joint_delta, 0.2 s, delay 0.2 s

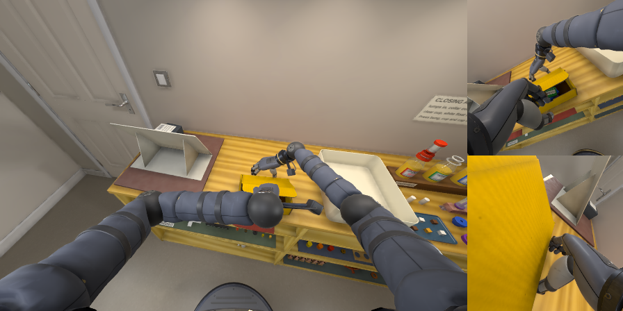R joints 50 22 -49 50 83 -67 -72, 616 -152 886, 0 0 -100, 18 98 0, 83, tips 15 -2 125, 21 96 125, 4 96 125, -12 96 122, -27 97 106. L joints 52 3 -80 116 18 -101 89, 380 -131 1042, -3 -20 -98, -99 12 0, 21, tips 15 -29 124, 21 -64 126, 4 -65 126, -13 -65 122, -28 -67 109. Torso joints 831. Base. Head 0 46. Camera 131 0 1544, 70 0 -72, 0 -100 0

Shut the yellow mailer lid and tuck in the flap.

R500500500500499501501501t500500500i500500500m500500500r500500500l500500500 L476499498483509515501499t500500500i500500500m500500500r500500500l500500500
